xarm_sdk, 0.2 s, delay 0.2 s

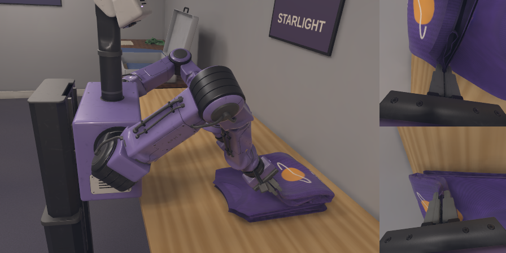R 560 -129 910, 70 7 -71, -70 -7 -71, 8. L 537 95 910, 70 7 -71, -71 -7 -71, 6. Base. Camera 99 -866 1494, 19 89 -42, 98 -19 6
right.set_servo_cartesian([560.0, -129.5, 909.8, -135.1, 0.1, -84.3])
right.set_gripper_position(75)
left.set_servo_cartesian([537.1, 95.0, 910.4, -135.1, -0.2, -84.4])
left.set_gripper_position(53)
base.move(0.0, 0.0, 0.0)

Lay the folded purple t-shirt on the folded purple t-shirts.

right.set_servo_cartesian([524.3, -132.6, 884.1, -134.3, 0.1, -84.3])
right.set_gripper_position(50)
left.set_servo_cartesian([501.3, 91.1, 884.2, -134.5, 0.1, -84.4])
left.set_gripper_position(37)
